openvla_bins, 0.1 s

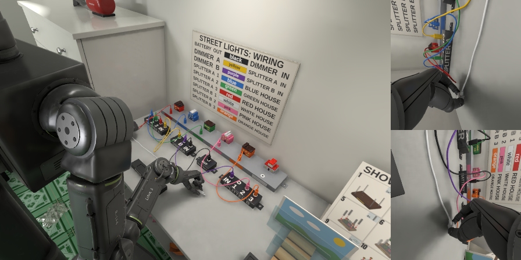R 14 233 816, 53 83 19, 55 -51 66, 1, tips 12 30 104, 14 50 105, 6 37 57, -9 34 52, -17 33 47. L -335 13 1071, -50 27 82, -72 40 -57, 2, tips 12 -28 104, 14 -48 106, 5 -37 56, -8 -34 51, -17 -32 46. Base. Camera 701, 5 -78 -62

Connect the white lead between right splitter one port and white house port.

129 124 125 141 132 126 0 128 128 128 128 128 128 128 128 127 128 128 128 128 128 128 128 124 125 128 135 122 1 128 128 128 128 128 128 128 128 128 128 128 128 128 128 128 128 128 128
